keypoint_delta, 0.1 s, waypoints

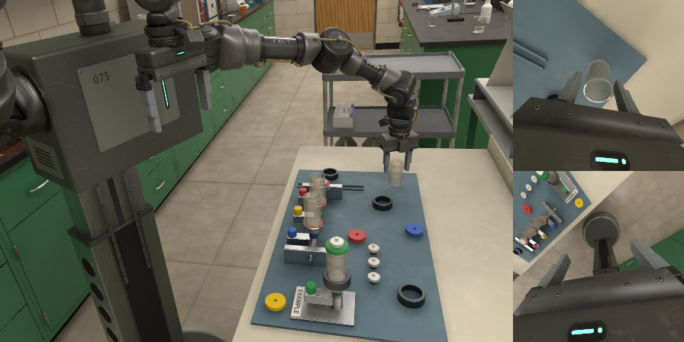R -154 242 702, 0 100 0, -62 0 -78, 110. L 402 673 1228, -1 100 0, 99 1 11, 58. Camera 738, -4 46 89, 100 9 0

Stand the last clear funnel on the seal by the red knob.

R499500500501500500500500501 L499504501500499499500500499
